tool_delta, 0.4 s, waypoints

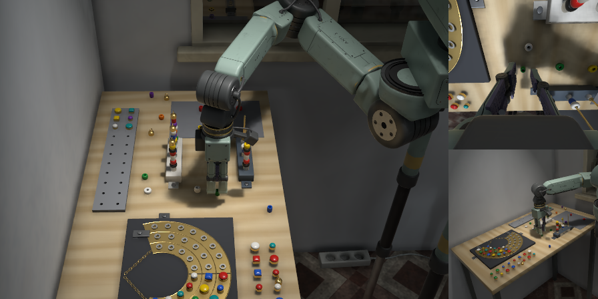R -1 887 927, 0 100 0, -1 0 100, 27. Camera 1731, 1 65 76, 100 -2 0

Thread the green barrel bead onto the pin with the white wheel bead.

R499499524500500500500
